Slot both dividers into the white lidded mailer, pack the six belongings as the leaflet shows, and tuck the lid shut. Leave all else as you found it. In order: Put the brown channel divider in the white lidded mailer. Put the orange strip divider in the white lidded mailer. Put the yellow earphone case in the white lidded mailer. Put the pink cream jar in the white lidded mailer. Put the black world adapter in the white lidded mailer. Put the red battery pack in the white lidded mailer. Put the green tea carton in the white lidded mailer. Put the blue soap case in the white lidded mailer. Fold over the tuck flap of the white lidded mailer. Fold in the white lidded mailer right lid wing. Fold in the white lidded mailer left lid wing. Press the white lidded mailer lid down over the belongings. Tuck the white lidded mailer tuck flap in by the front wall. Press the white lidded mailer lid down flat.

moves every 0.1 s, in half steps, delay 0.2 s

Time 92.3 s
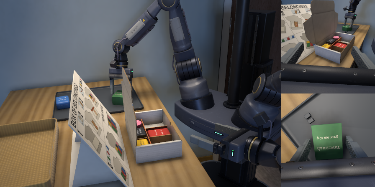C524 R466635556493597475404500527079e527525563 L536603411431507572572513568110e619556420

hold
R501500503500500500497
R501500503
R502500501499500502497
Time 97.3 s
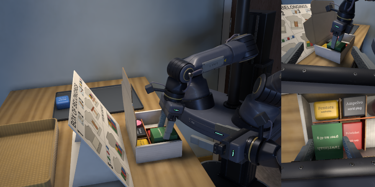C524 R511630452475597496482500598066e590568499 L537603411431507572572513568110e619556420

R501512503500500500504
R499504502
hold
hold
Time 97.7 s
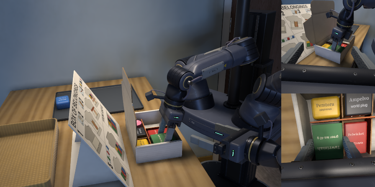C524 R511635452475597496482500598066e591570498 L537603411431507572572513568110e619556420

R501498503
hold
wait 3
R501490503
R500478504
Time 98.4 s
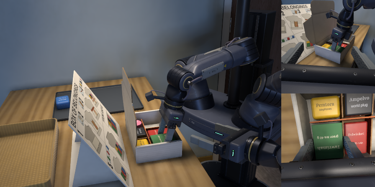C524 R511635452475597496482500598070e591570498 L537603411431507572572513568110e619556420

R497462507
R492452514
R485444531498498504500
R477444549498498506500
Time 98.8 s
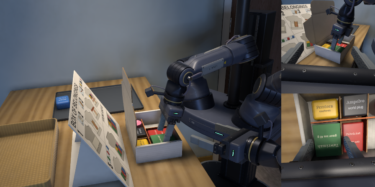C524 R510630453475597496482500598070e591568499 L537603411431507572572513568110e619556420

R467448569497496507500
R456456586498496510500e506468528
R450468599497496512500e506472528
R450480600497496512503e502472527
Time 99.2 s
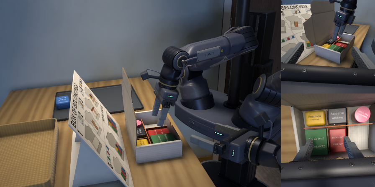C524 R505619464471595493480501598070e591561503 L537603411431507572572513568110e619556420

R448490604496494514500e497468527
R445498605498494516506
R446506610498494516500
R447510608498494516500
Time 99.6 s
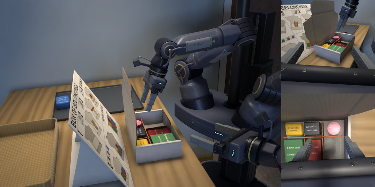C524 R494616484463592490476501597076e591555510 L537603411431507572572513568110e619556420

R445512607496494516500
R445512607496494516503
R445512605496494516500
R445510605497496518500
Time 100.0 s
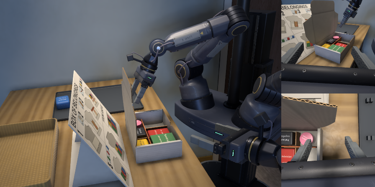C524 R484618503455588486472501596076e586545517 L537603411431507572572513568110e619556420

R442508604498502521500
R439502600500508522500
R438494591503518525500
R435488588504530528500
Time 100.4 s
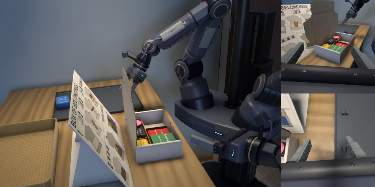C524 R471620527443581482470500595079e571530532 L536603411431507572572513568110e619556420

R432480580504540532500
R432474576505546535500e437484558
R433470574505550535500e432492534
R431468573506554537500e428500502
